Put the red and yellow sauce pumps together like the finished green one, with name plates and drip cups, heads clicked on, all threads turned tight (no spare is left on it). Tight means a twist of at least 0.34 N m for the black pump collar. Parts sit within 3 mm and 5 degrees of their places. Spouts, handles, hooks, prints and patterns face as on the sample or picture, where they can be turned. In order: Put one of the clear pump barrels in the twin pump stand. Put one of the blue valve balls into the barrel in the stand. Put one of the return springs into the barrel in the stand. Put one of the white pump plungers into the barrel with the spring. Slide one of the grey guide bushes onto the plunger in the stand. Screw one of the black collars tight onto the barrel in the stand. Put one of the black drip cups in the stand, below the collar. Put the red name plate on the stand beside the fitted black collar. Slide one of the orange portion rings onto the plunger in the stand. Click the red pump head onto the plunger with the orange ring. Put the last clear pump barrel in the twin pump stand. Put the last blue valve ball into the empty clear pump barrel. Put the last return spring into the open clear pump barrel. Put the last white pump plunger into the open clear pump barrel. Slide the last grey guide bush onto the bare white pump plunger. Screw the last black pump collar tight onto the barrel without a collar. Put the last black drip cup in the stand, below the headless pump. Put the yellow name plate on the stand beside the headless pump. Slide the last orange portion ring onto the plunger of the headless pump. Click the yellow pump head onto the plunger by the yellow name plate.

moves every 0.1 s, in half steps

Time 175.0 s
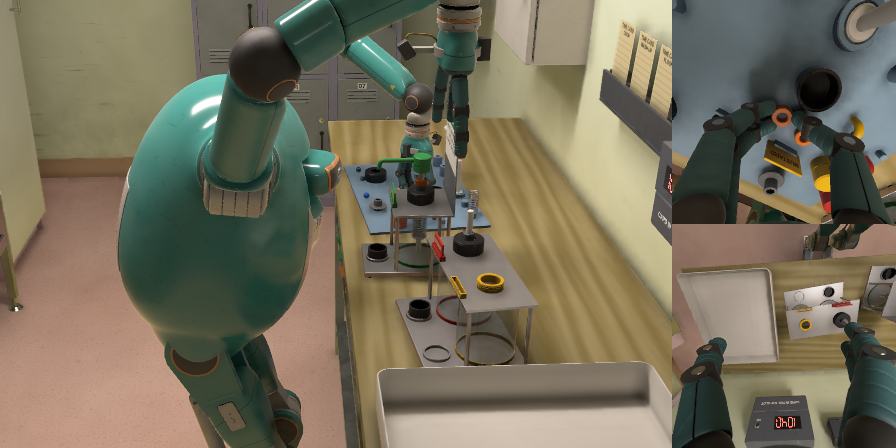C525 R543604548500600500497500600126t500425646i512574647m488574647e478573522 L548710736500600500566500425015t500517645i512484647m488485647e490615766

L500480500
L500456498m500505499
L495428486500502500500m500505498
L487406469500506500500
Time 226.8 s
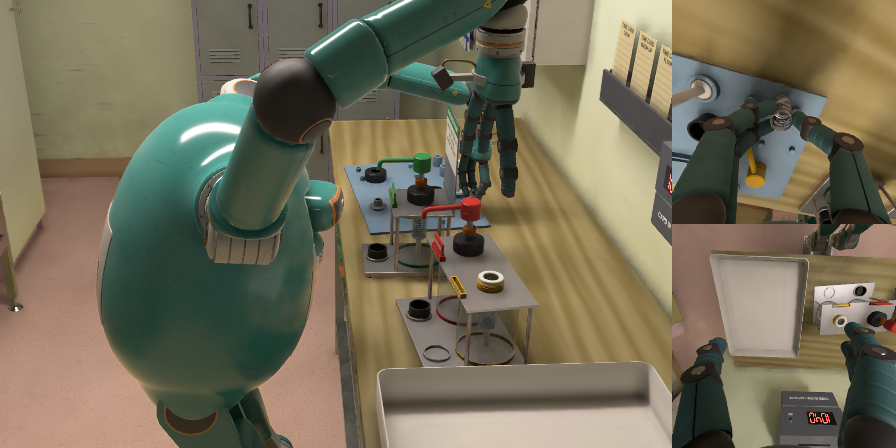C525 R551604514500600500487500599126t500425646i512574647m488574647e489573483 L579701713500600500536500407015t500516645i512484647m488483646e506627714

L500464496
L501460484
L503462468
L507456443e509470489
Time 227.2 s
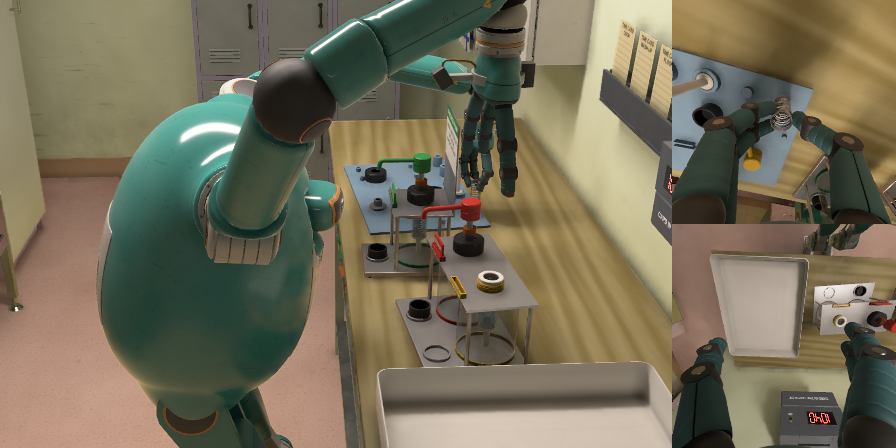C525 R551604515500600500487500599126t500425646i512574647m488574647e489573483 L580692708500600500536500407015t500516645i512484647m488483646e506623714

L509446417
L510440397
L509438387
L508440383
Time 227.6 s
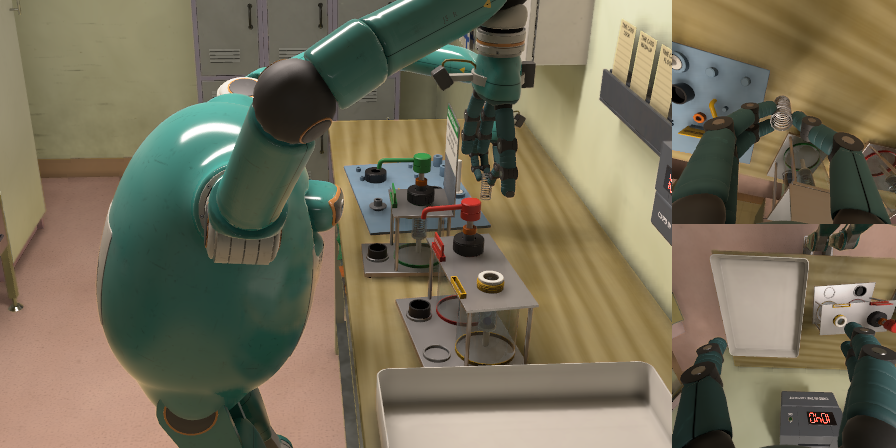C525 R551604514500600500487500599126t500425646i512574647m488574647e489573483 L582679686501600500536500407015t500516645i512484647m488483646e510616709

L506444383
L502446381
L500448378
L498450378
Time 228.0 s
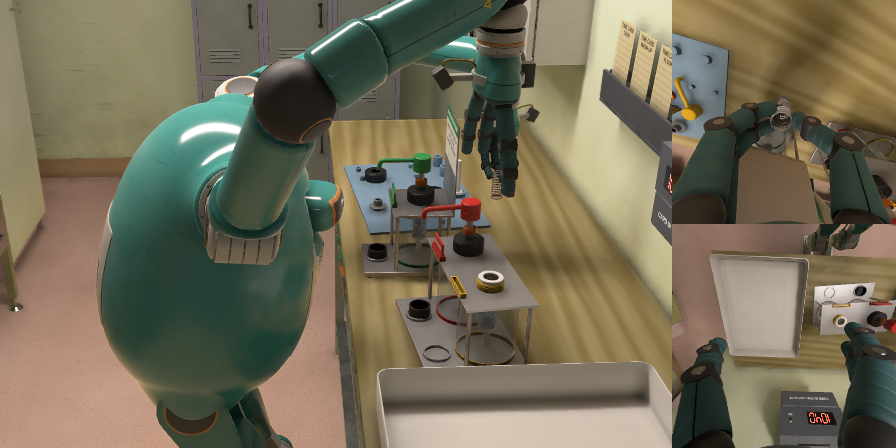C525 R551604515500600500487500599126t500425646i512574647m488574647e489573483 L583667659501600500536500407015t500516645i512484647m488483646e518611699

L496450380e537468435
L496448380
L498446380
L498448380
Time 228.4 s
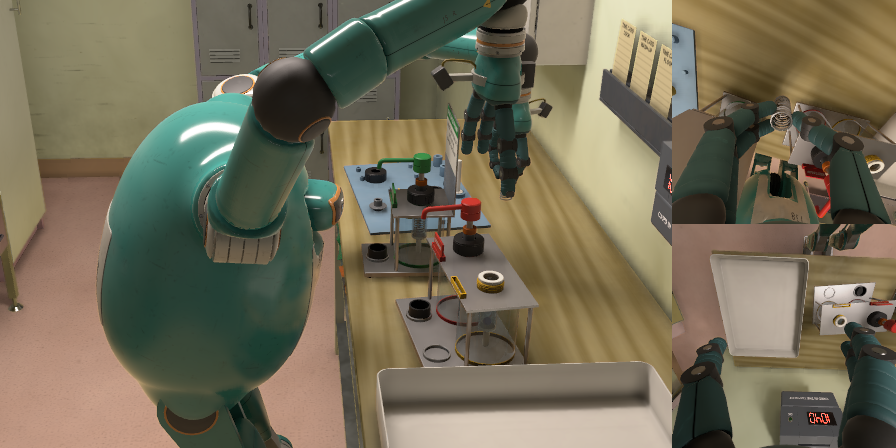C525 R551604514500600500487500599126t500425646i512574647m488574647e489572483 L583657636501600500536500407015t500516645i512484647m488483646e525604684

L496448380
L490458378
L482470375
L474488376
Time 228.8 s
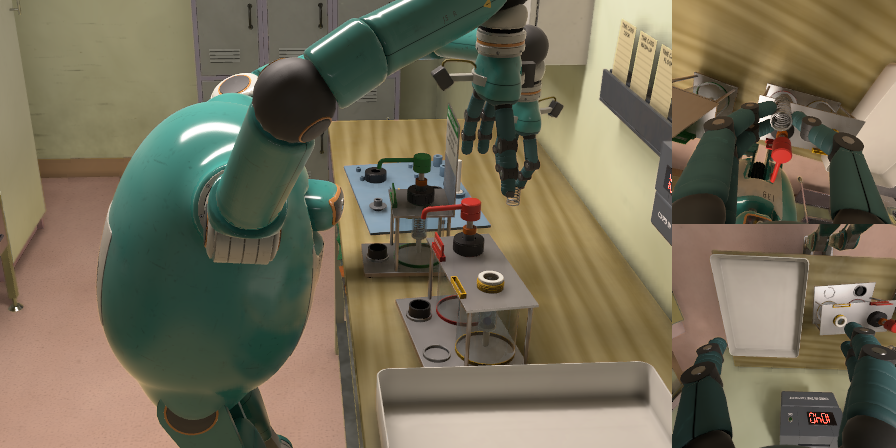C525 R551604514500600500487500599126t500425646i512574647m488574647e489572483 L580648606501600500536500407015t500516645i512484647m488483646e530600664

L466506376
L460524379498500502500
L456534385
L458538399
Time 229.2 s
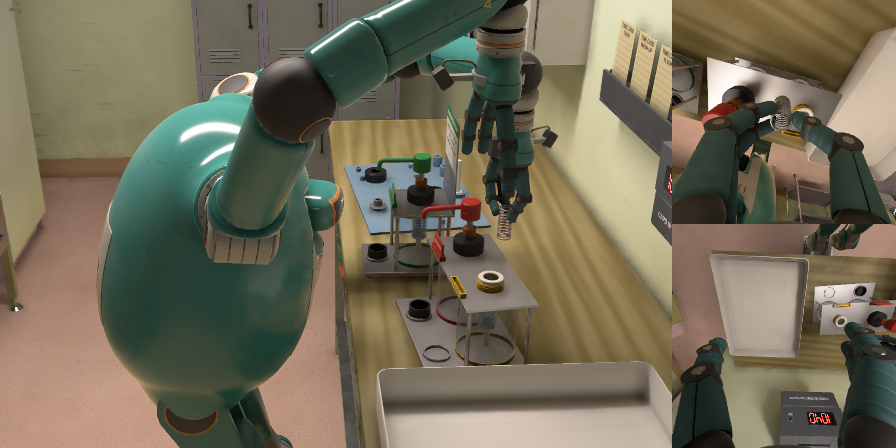C525 R551604514500600500487500599126t500425646i512574647m488574647e489572483 L571653580500600500536500407015t500516645i512484647m488483646e532601646

L461536415
L473530442
L483522465
L493514483
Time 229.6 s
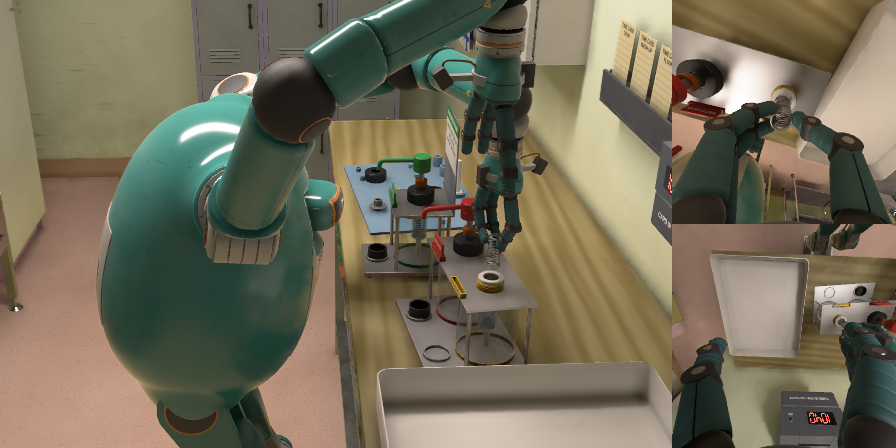C525 R551604514500600500487500599126t500425646i512574647m488574647e489572483 L566659569500600500536500407015t500516645i512484647m488483646e532604636

L497508492
hold
hold
hold
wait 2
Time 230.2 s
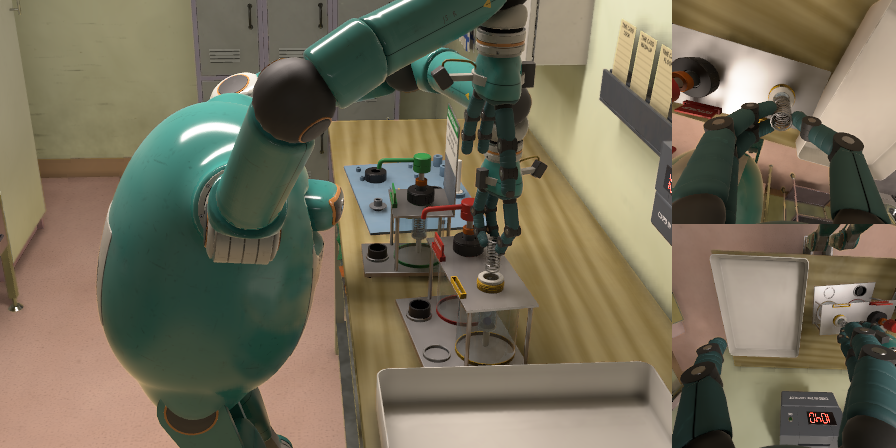C525 R551604514500600500487500599126t500425646i512574647m488574647e489572483 L566660569500600500536500407015t500516645i512484647m488483646e532604635

L498510502502500500500e500496498
L498518504
L498520502
L500516500500500498500
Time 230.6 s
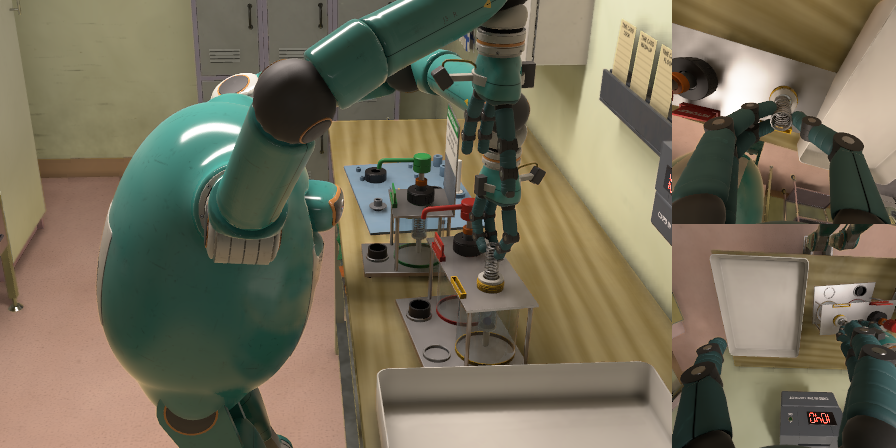C525 R551604514500600500487500599126t500425646i512574647m488574647e489573483 L566663569501600501536500407015t500516645i512484647m488483646e532605636

L500510500
L500504500
hold
hold
hold
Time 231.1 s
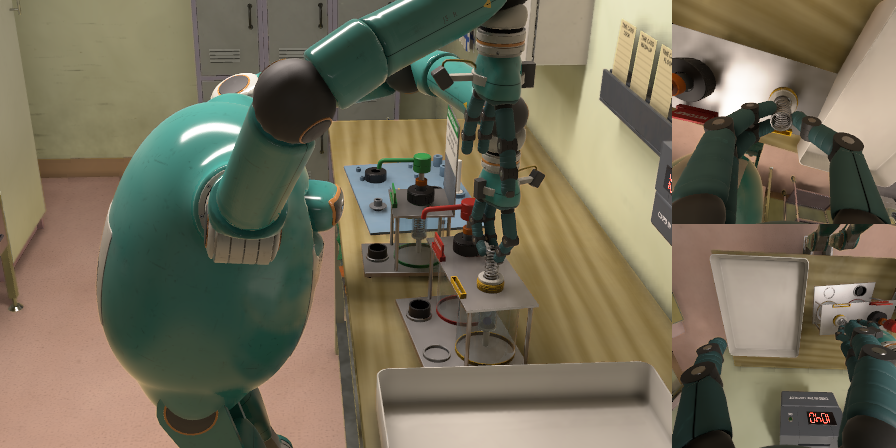C525 R551604514500600500487500599126t500425646i512574647m488574647e489573483 L566664569501600501536500407015t500516645i512484647m488483646e533605636

L498518500
L498534498
L500536498
L500526500
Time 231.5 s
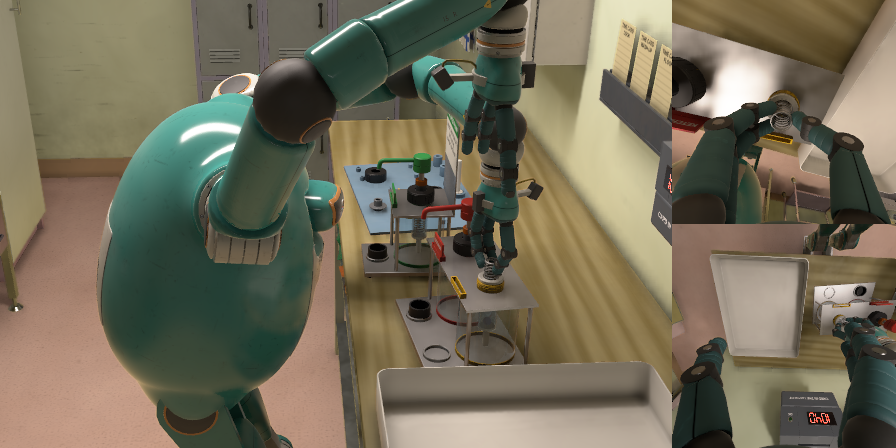C525 R551604514500600500487500599126t500425646i512574647m488574647e489573483 L565670569501600501536500407015t500516645i512484647m488483646e533608636

L500516500
hold
L500500500
hold
Lt500493498i500506498m500505499
Lt500498499i500502499m500502499
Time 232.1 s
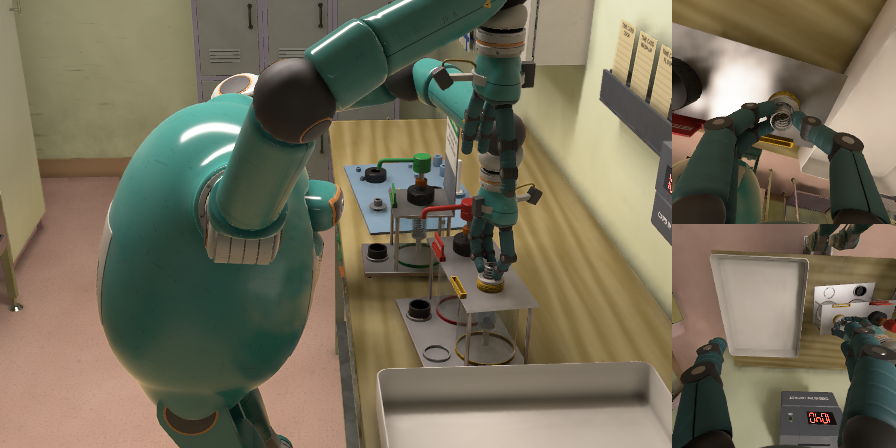C525 R551604514500600500487500599126t500425646i512574647m488574647e489573483 L565672569501600501536500407015t500516646i512484647m488483646e534609636

Lt500501500i500499500m500499500
Lt500502500i500498500m500498500
Lt500503500i500496500m500497500
Lt500504500i500496500m500496500
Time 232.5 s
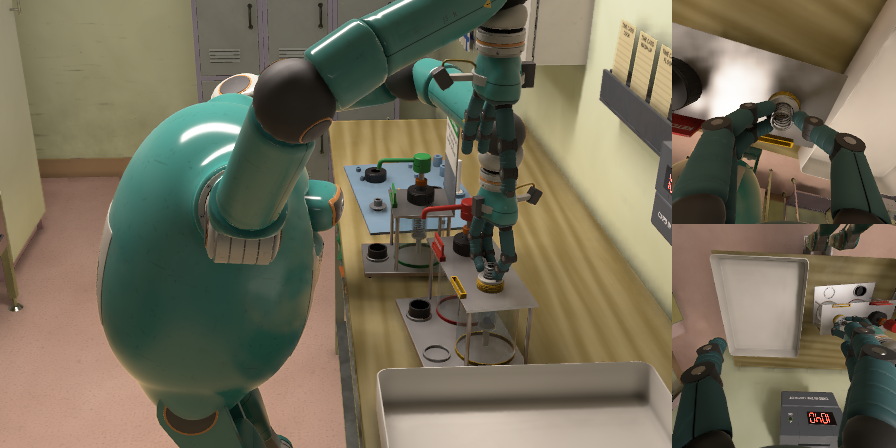C525 R551604514500600500487500599126t500425646i512574647m488574647e489573483 L565672569501600501536500407020t500519646i512482647m488481646e534609636

Lt500506500i500495500m500494500
Lm500497500
Lm500498500
hold
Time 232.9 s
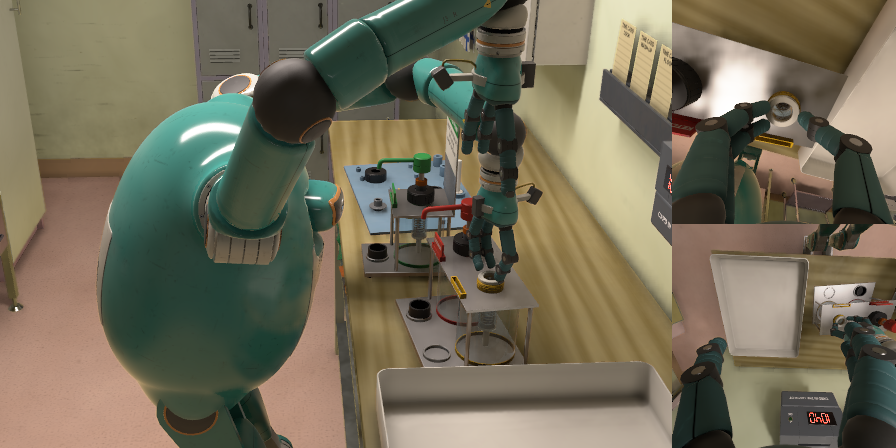C525 R551604514500600500487500599126t500425646i512574647m488574647e489573483 L565672569501600501536500407030t500524646i512477647m488477646e534609636

hold
hold
L504486504
L509472509t500495500i500505500m500504500
L522460524m500505500
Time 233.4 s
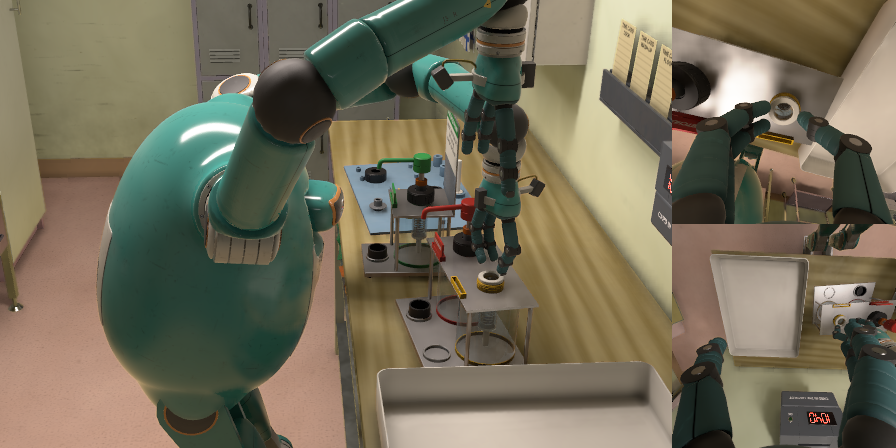C525 R551604514500600500487500599126t500425646i512574647m488574647e489573483 L567668570501600501536500407027t500522646i512479647m488478646e533607637

L538454543t500498500i500501500m500501500
L552448566t500495498i500503499m500503499
L559442583t500499500i500501500m500502500
L558444596t500499500
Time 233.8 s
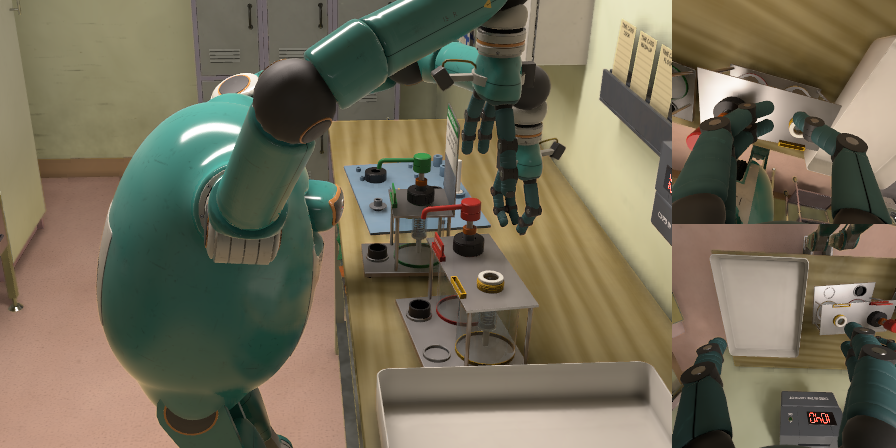C525 R551604514500600500487500599126t500425646i512574647m488574647e489573483 L578656586501600500536500407020t500519645i512481646m488481646e533603644

L553452604
L543464613
L532474618
L520486623
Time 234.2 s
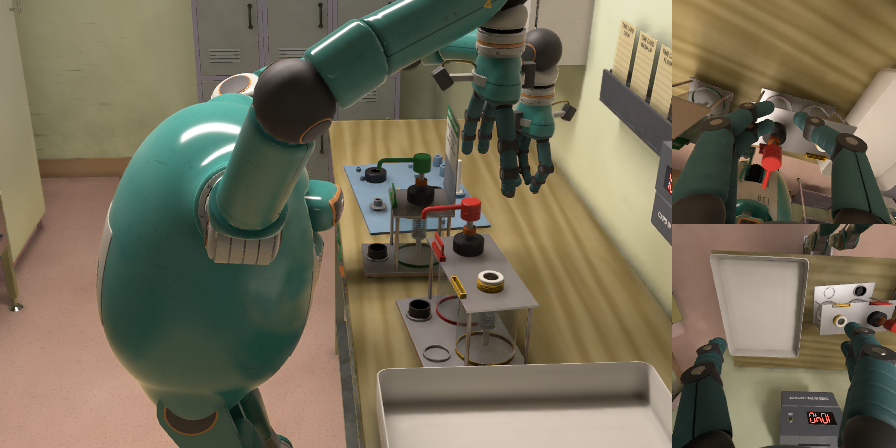C525 R551604514500600500487500599126t500425646i512574647m488574647e489573483 L586649610501600500536500407020t500519646i512481647m488482646e532601658

L514494625
L506502626
L500508626
L498512627
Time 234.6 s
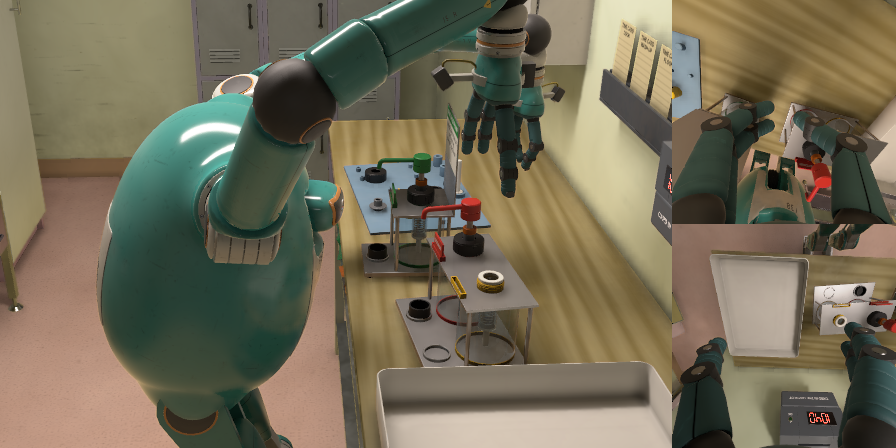C525 R551604514500600500487500599126t500425646i512574647m488574647e489573483 L587649638501600500536500407020t500519646i512481647m488482646e527602678

L496512625e464504577
L494514625e462504571
L492516625
L492520625
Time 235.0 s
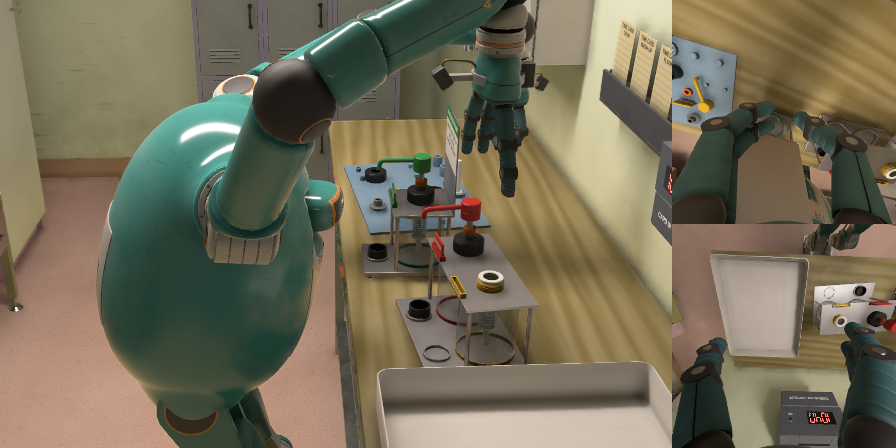C525 R551604514500600500487500599126t500425646i512574647m488574647e489573483 L586653666500600500536500407020t500519646i512481647m488482646e519604694

L492522625
L490524623
L488526621
L486532622
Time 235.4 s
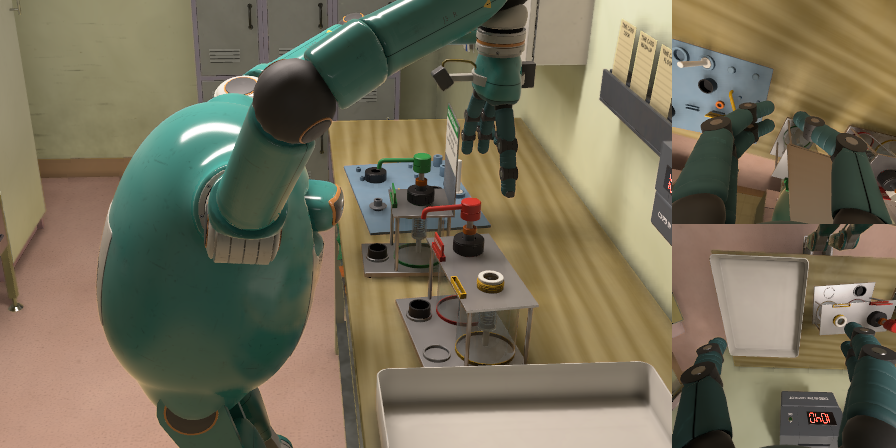C525 R551604514500600500487500599126t500425646i512574647m488574647e489573483 L583658692500600500536500407020t500519646i512481647m488482646e511608705

L484538620
L480544616
L477548614
L475554612e476520524
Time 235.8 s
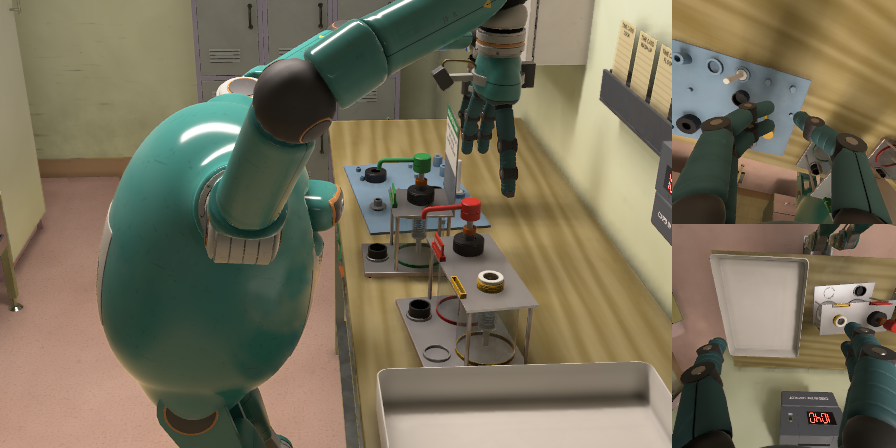C525 R551604514500600500487500599126t500425646i512574647m488574647e489573483 L579667715500600500536500407020t500519646i512481647m488482646e504613713

L473556607
L476554594
L478552578
L484540553
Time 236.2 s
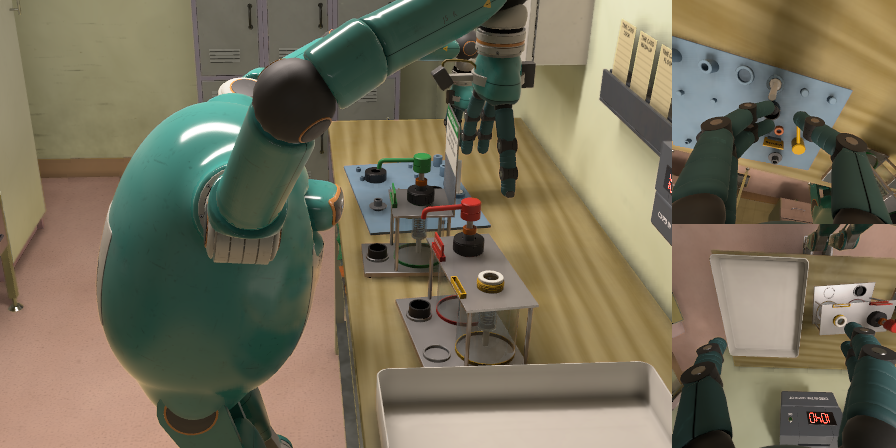C525 R551604515500600500487500599126t500425646i512574647m488574647e489573483 L573680737500600500536500407020t500519646i512481647m488482646e501618716

L491528531
L497516514
L499508506
hold
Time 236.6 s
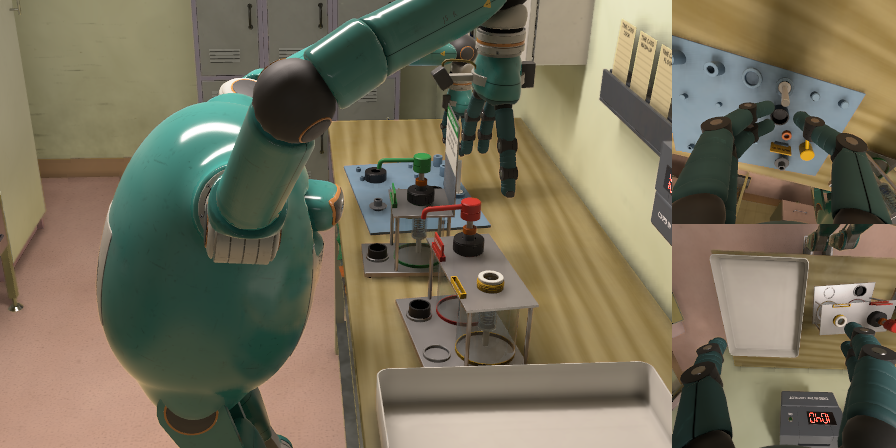C525 R551604514500600500487500599126t500425646i512574647m488574647e489573483 L572683740500600500536500407020t500519646i512481647m488482646e501620717

hold
hold
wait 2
L502514498
L504530496
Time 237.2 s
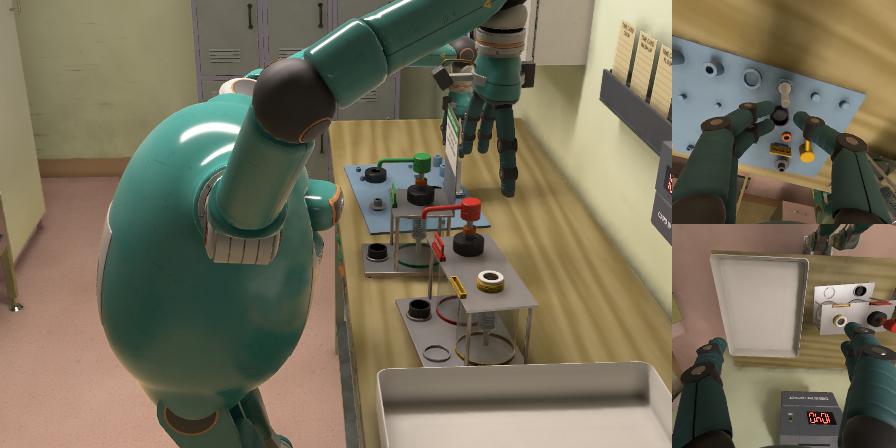C525 R551604514500600500487500599126t500425646i512574647m488574647e489573483 L572685740500600500536500407020t500519646i512481647m488482646e501621717

L504540498
L502538500t500496500i500505500m500504500
L500532500500498500500t500495500
L500522500t500495500i500505500m500505500
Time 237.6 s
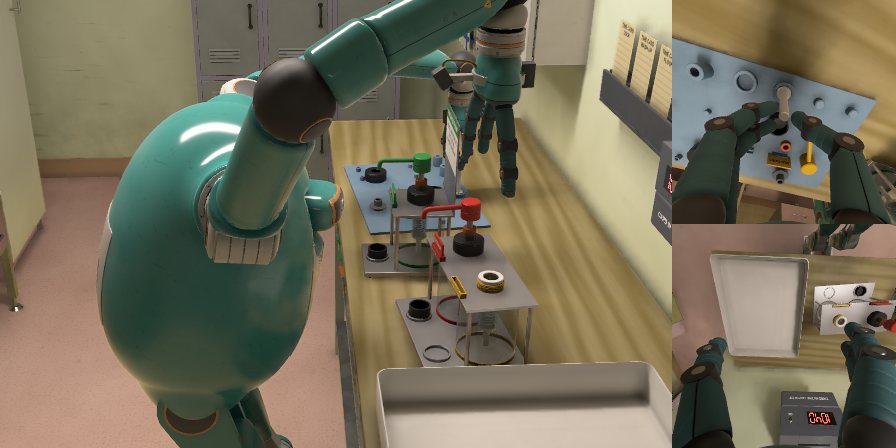C525 R551604515500600500487500599126t500425646i512574647m488574647e489573483 L572692739500600500537500407013t500516646i512485647m488485646e502624717

L500510500500500500500t500495500i500506500m500505500
Lt500495500i500506500m500505500
Lt500495500i500506500m500505500
Lt500499500i500501500m500505500
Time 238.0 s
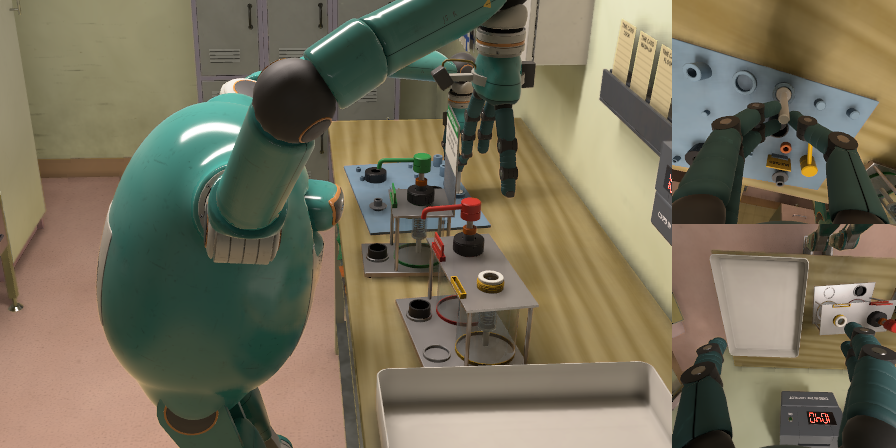C525 R551604514500600500487500599126t500425646i512574647m488574647e489573483 L572693739500600500537500407005t500512646i512489648m488490647e502625717

Lm500505500
Lt500501499m500505500
Lt500495498i500505498m500501499
Lt500492497i500508497m500502498
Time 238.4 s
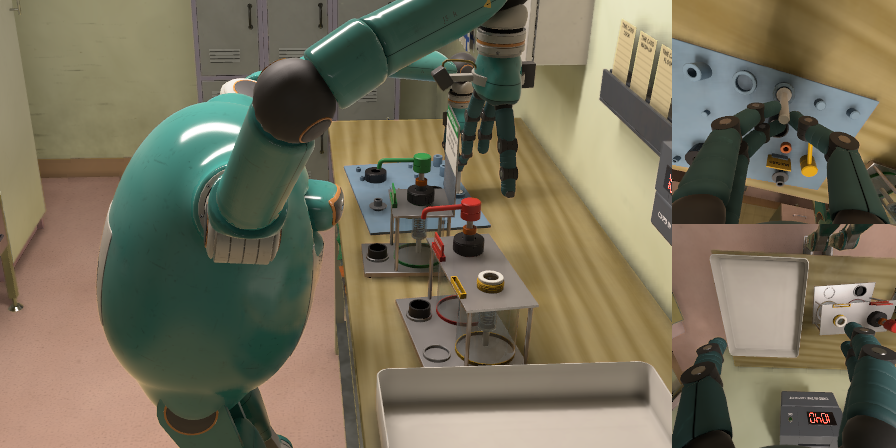C525 R551604514500600500487500599126t500425646i512574647m488574647e489573483 L572693739500600500537500407002t500511645i512489647m488495646e502625717

L500498500t500491497
L500482500
L500466498t500494498i500508497
L503460488
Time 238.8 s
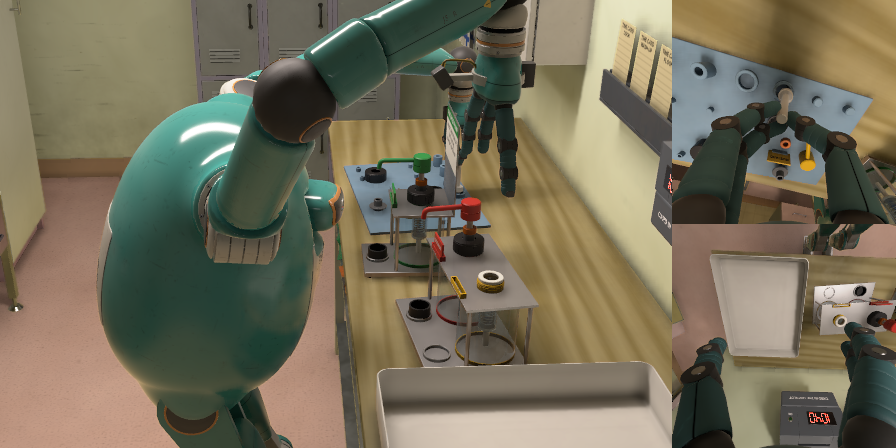C525 R551604515500600500487500599126t500425646i512574647m488574647e489573483 L572688739500600500537500407000t500509645i512489647m488496645e501623717

L506462471t500495498
L512458447
L518450422
L520442404
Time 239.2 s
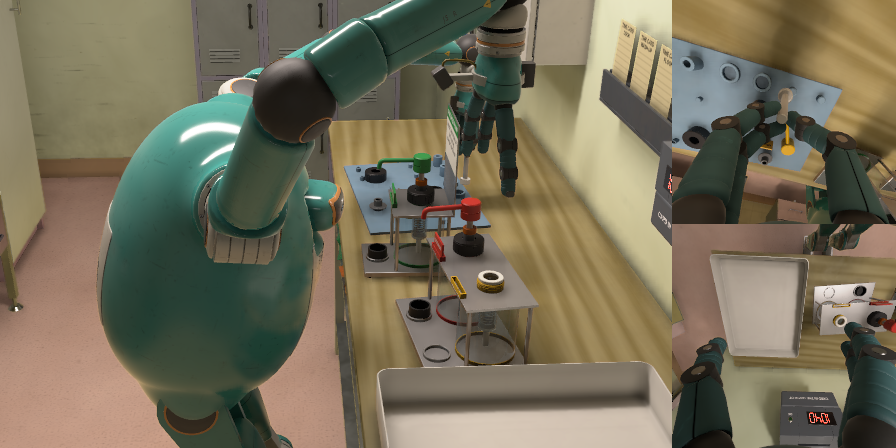C525 R551604515500600500487500599126t500425646i512574647m488574647e489573483 L575680728500600500537500407000t500509645i512489647m488496645e501618716

L519440392e515464483
L519444386e518466478
L517448384498500502500e524472474
L514452382
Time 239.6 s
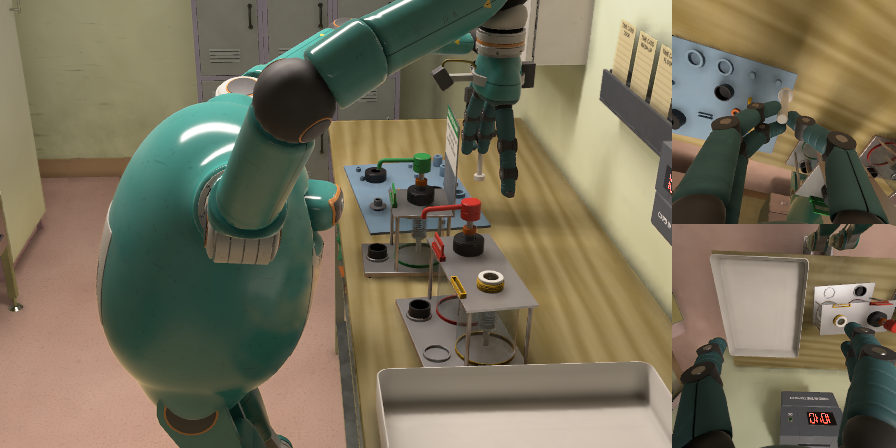C525 R551605514500600500487500599126t500425646i512574647m488574647e489573483 L579666701499600500537500407000t500509645i512489647m488496645e505611712

L510454381
L508458379
L506464379
L502466377
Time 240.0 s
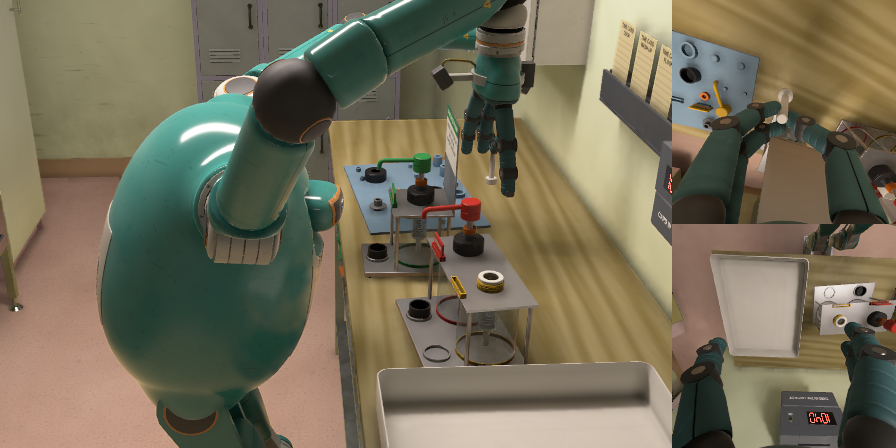C525 R551604514500600500487500599126t500425646i512574647m488574647e489573483 L581658675500600500537500407000t500509645i512489647m488496645e512607704

L500466378
L500466376e535474443
L498466376e535472437
L496466378
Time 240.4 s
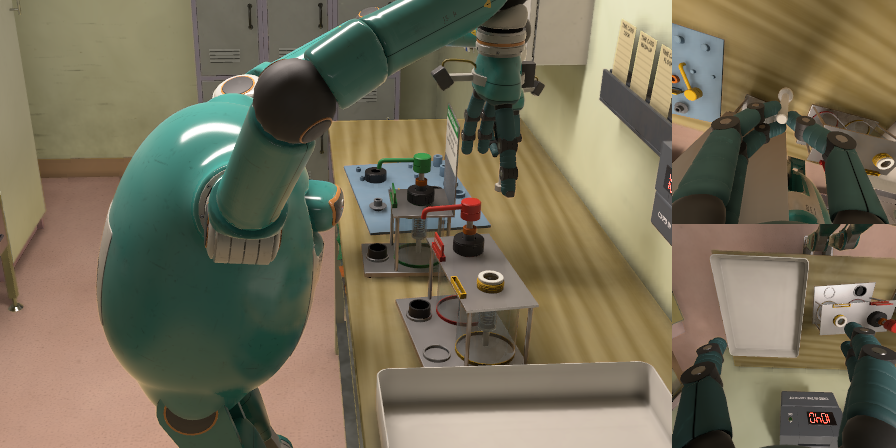C525 R551604514500600500487500599126t500425646i512574647m488574647e489573483 L581650648500600500537501407000t500509645i512489647m488496645e520602692

L494468378
L490470376
L486474377
L482480375
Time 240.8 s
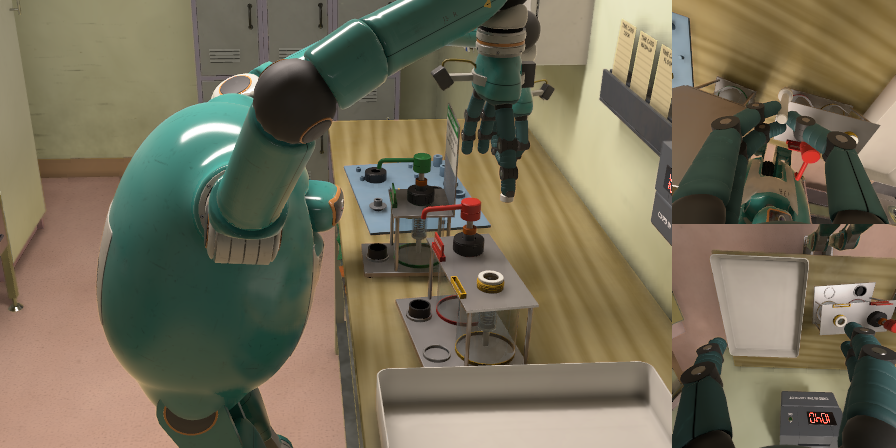C525 R551604514500600500487500599126t500425646i512574647m488574647e489573483 L579644621500600500537500407000t500509645i512489647m488496645e527598675

L478488377
L474498378498500500500
L470506376
L466516378e507496411
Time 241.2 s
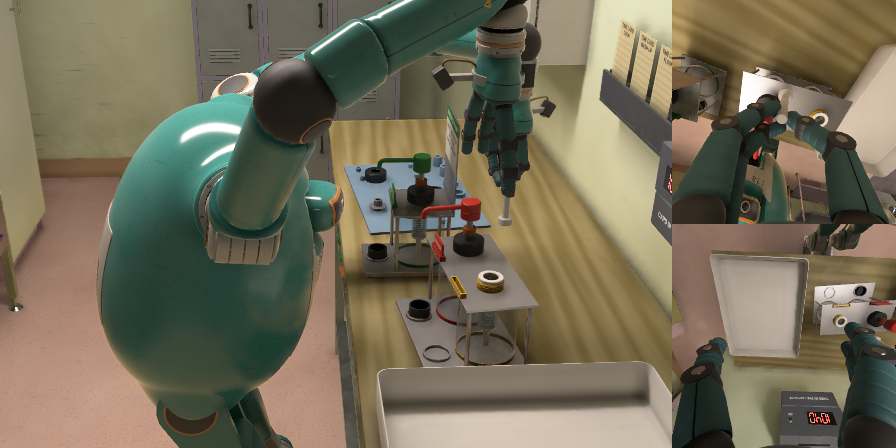C525 R551604515500600500487500599126t500425646i512574647m488574647e489573483 L574644597500600500537500407000t500509645i512489647m488496645e530597657

L464520383
L467524394i500509496
L470524410
L481520439
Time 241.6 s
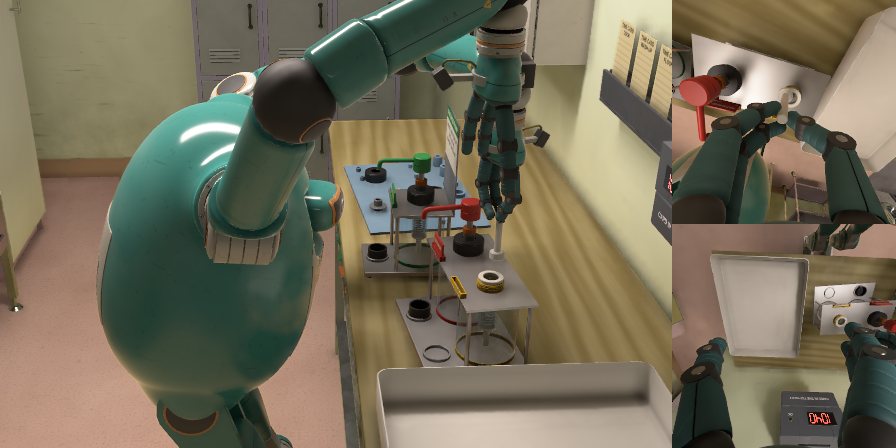C525 R551604514500600500487500599126t500425646i512574647m488574647e489573483 L566649572500600500537500407000t500509645i512489647m488496645e530597639

L487516463
L493510483
L497504492
hold
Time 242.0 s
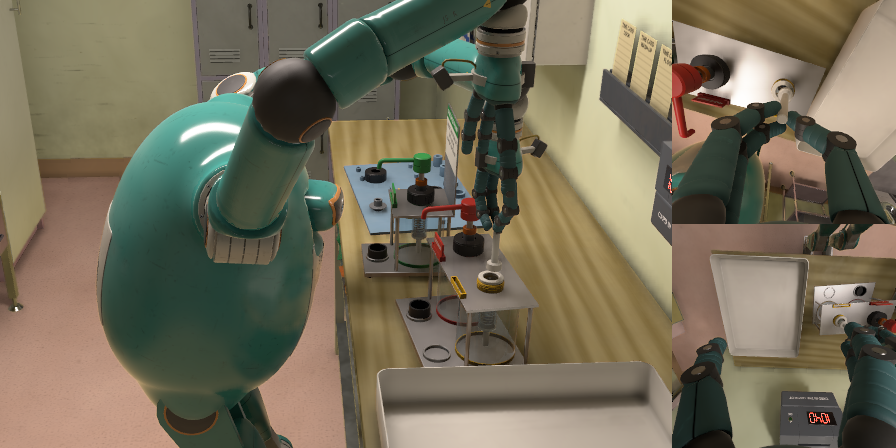C525 R551604515500600500487500599126t500425646i512574647m488574647e489573483 L565651569500600500537500407000t500509645i512489647m488496645e530599635

hold
hold
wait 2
L496502498508500499500
L492504495514500497500
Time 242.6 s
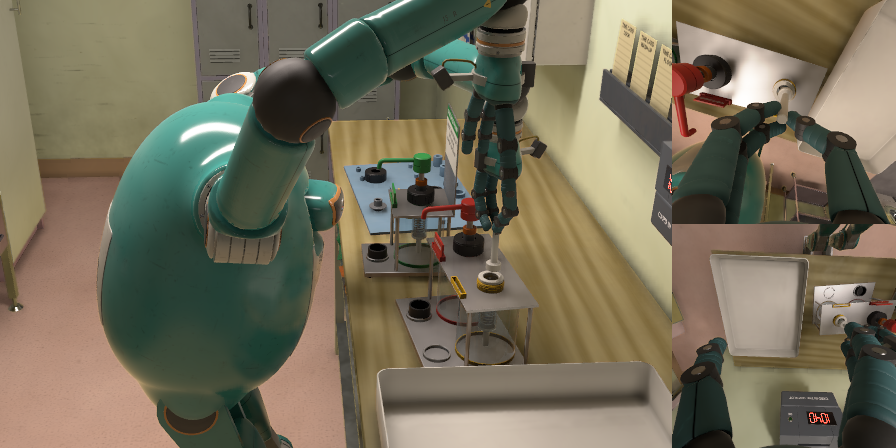C525 R551604515500600500487500599126t500425646i512574647m488574647e489573483 L564651569501600503537503407000t500509645i512489647m488496645e530598633

L494508495512500497500
L498510498
L500508502
L500504502
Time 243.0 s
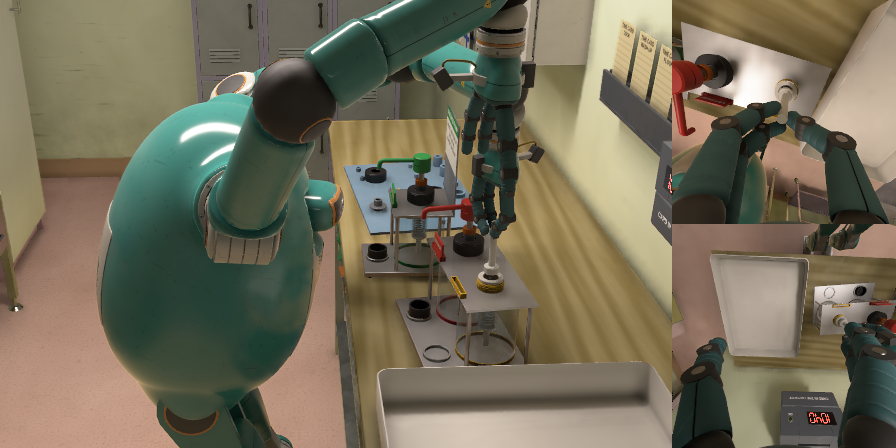C525 R551604514500600500487500599126t500425646i512574647m488574647e489573483 L564653568501600507537506407000t500509645i512489647m488496645e529599630

L500502500
hold
hold
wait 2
L502506500
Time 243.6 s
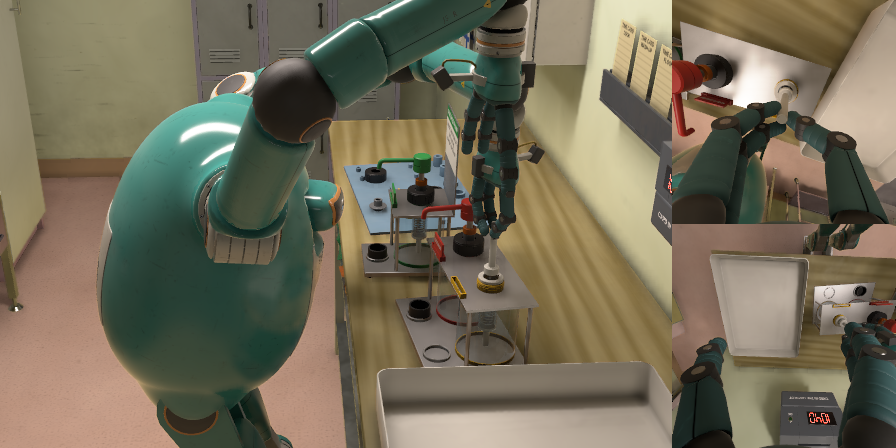C525 R551604514500600500487500599126t500425646i512574647m488574647e489573483 L564653568501600507537506407000t500509645i512489647m488496645e529599631

L502512498
L500516498
L500514498
L500508500
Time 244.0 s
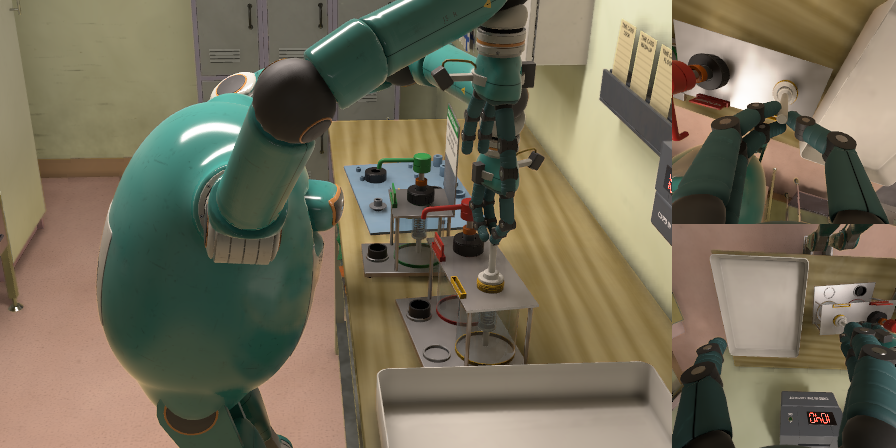C525 R551604514500600500487500599126t500425646i512574647m488574647e489573483 L564656568501600507537506407000t500509645i512489647m488496645e530600630

hold
hold
hold
L500512500
